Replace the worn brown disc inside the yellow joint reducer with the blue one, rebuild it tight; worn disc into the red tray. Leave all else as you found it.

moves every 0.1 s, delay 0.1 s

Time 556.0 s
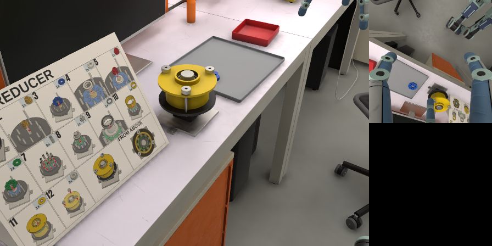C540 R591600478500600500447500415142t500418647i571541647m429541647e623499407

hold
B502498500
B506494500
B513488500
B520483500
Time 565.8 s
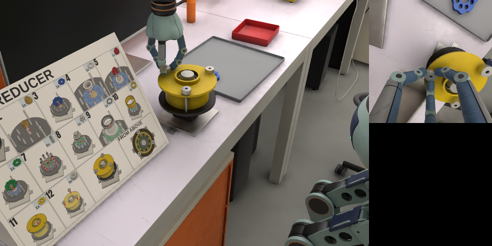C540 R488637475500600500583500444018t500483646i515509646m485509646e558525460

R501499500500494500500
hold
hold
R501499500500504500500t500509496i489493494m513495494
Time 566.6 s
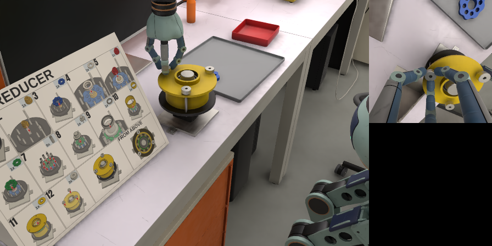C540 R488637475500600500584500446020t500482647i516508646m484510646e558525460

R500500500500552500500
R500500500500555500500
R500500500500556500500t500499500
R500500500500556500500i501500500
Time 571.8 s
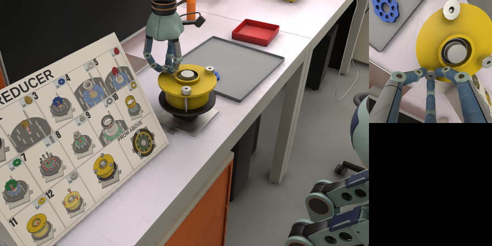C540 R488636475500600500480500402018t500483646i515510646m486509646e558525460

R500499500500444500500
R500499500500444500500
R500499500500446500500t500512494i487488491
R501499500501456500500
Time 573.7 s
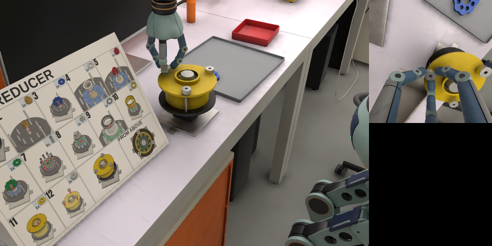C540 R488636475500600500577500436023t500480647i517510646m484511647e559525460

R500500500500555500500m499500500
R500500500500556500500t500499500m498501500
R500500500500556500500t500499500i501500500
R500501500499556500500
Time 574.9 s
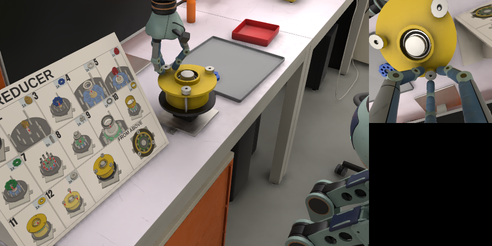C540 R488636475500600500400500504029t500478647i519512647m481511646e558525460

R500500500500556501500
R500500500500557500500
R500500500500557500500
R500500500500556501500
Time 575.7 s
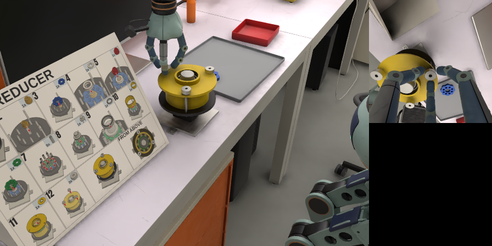C540 R488636475500600500516500599029t500478647i519512647m481511646e558525460

R500500500500544500500
R500500500500531500500
R500500500500517500500
hold
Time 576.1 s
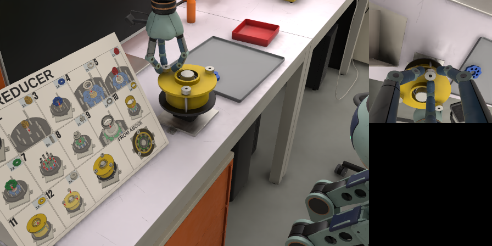C540 R488636475500600500573500568029t500478647i519512647m481511646e558525461

hold
R500500500500500500500
hold
Rt500505500i495497500m504497500
R500500500500499500500
R500500500500497500500t500505500
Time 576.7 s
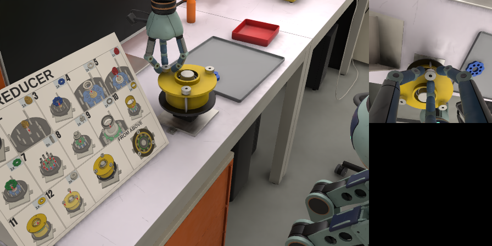C540 R488636475500600500577500564027t500479647i519511647m481511646e558525460

R500500500500494500500t500500499i495497500
R500500500500486500500t500503499i496497498m503498499
R501500500500476500500t500508496i490494494m510495495
R500500500500465500500t500513495i486491491m516493492
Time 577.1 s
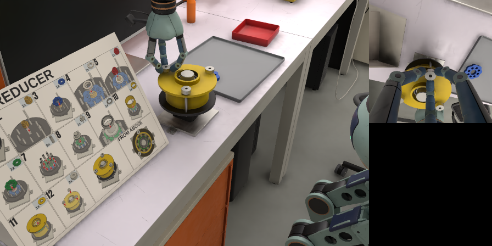C540 R488636475500600500569500572021t500481647i515509648m483509647e558525460

R500500500500453500500t500510496i489492493m513495494
R500499500500446500500t500510496i488492493
R500499500500444500500t500511495i487490492m514494493
R500499500500445500500t500512494i485489491m516493492
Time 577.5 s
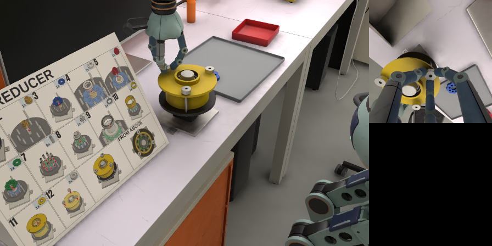C540 R488636475500600500510500599019t500483646i514509647m484508646e558525460

R500499500500444500500t500513494i484489490m517493491
R500499500500444500500
R500499500500444500500
R500499500500444500500
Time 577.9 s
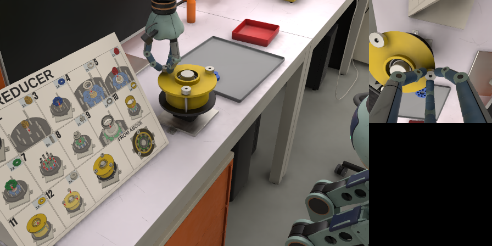C540 R488636475500600500433500575018t500483646i514509647m484508646e558525460

R500499500500444500500
R500499500500444500500
R500499500501444500500
R500499500501444500500i485488490m517494491
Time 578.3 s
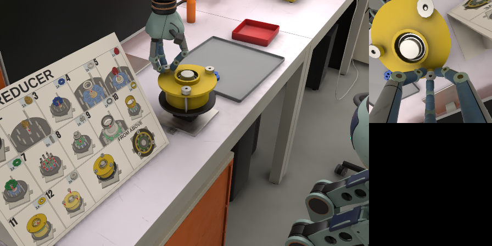C540 R488636475500600500400500500018t500483646i514509647m485508646e558525460

R500499500500443500500
R500499500500444500500
R500499500500444500500
R500499500500444500500
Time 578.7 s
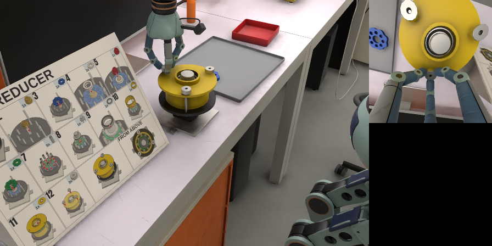C540 R488636475500600500433500426018t500483646i515509647m485508646e559525460

R500499500500444500500
R500499500501444500500
R500499500501444500500
R501499500500443500500
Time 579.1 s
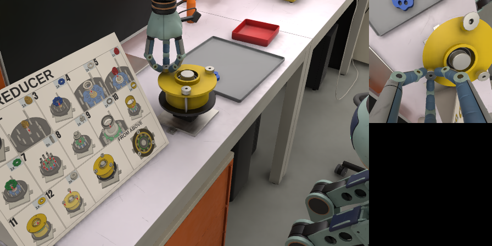C540 R488636475500600500510500400018t500483646i515509647m485509646e559525460

R501499500500444500500
R500499500500450500500
R500499500501461500500
R501499500501476500500
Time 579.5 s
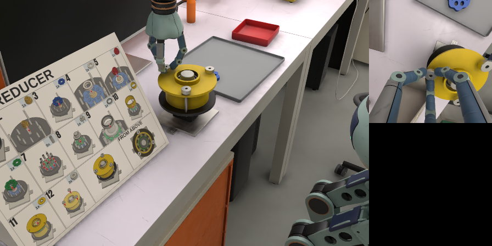C540 R487636475500600500579500439018t500483646i515509647m485509646e558525460

R501499500500490500500
hold
hold
R500500500500503500500t500509496i488491493m513496494
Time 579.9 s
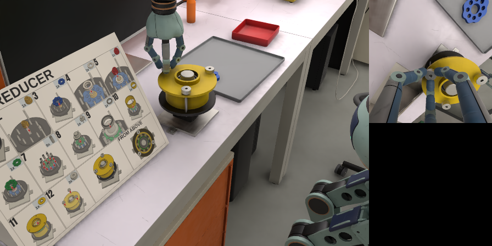C540 R488636475500600500591500458018t500483646i515509647m485509646e559525460

R500500500500507500500t500503499i496497498m504499498
R501499500500517500500t500499500i501501500m499500500
R501499501500529500500t500497500i502502500m497501500
R500500501500542500500t500497500i503502500m497501500
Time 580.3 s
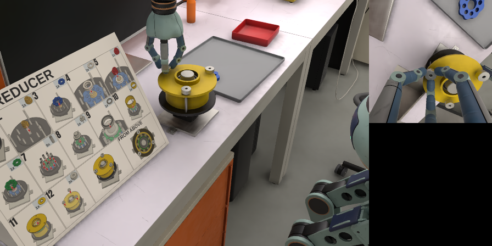C540 R488636475500600500584500446020t500482647i516509647m485510646e559525460

R500500500500551500500
R500500499500555500500
R500500500500556500500i501501500
R500500500499556500500t500499500
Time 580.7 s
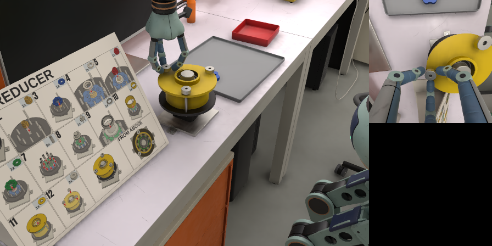C540 R488636475500600500528500404026t500479647i519511647m482510646e559525460

R500500500499557500500m499501500
R500500500500557500500
R500500500500556500500
R500500500500555500500
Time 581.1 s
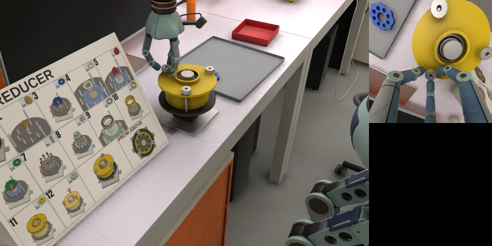C540 R488636475500600500446500416028t500478647i519511647m481511646e559525460

R500500500500556500500
R500500500500557500500
R500500500500557500500
R500500500500556501500
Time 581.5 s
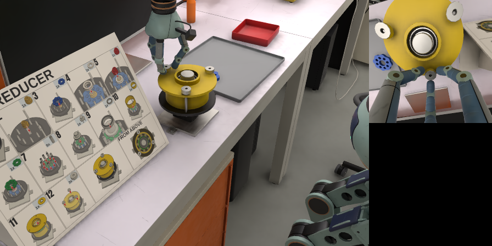C540 R488636475500600500401500484028t500478647i519511647m481511646e558525460

R500500500500556501500
R500500500500556500500
R500500500500556500500
R500500500500556500500
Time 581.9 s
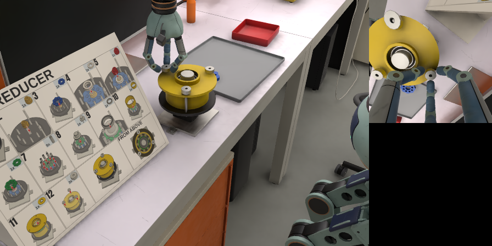C540 R488636475500600500422500562028t500478647i519511647m481511646e558525460

R500500500500556501500
R500500500500557501500
R500500500500557500500
R500500500499556500500
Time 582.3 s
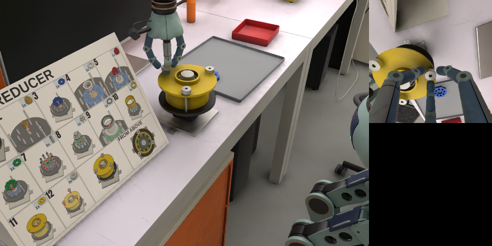C540 R488636475500600500495500600028t500478647i519511647m481511646e559525460

R500500500500554501500
R500500500500545500500
R500500500500532500500
R500500500500517500500
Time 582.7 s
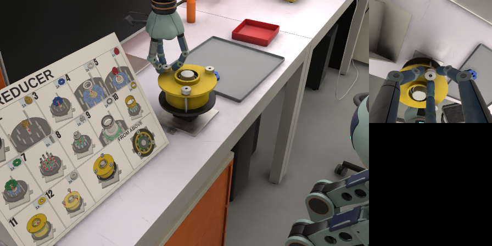C540 R488636475500600500566500575028t500478647i519511647m481511646e558525460

hold
R500500500500501500500
hold
hold
